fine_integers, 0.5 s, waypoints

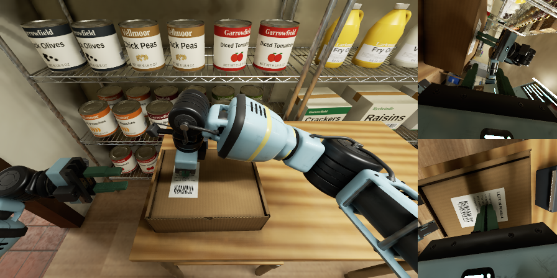R 467 67 921, 3 14 -99, 100 2 4, 3. L 409 216 972, 9 -100 -3, 14 -2 99, 40. Base. Head 0 44. Camera 198 0 1308, 72 0 -69, 0 -100 0
46708,6668,92120,-21430,-21828,-1924,301,40860,21576,97204,15934,1829,-400,4040,0,0,0,14,7677

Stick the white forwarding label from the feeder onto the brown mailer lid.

45972,6633,92720,-21410,-21803,-1870,635,40885,21591,97214,15928,1827,-417,4040,-13,10,0,14,7666
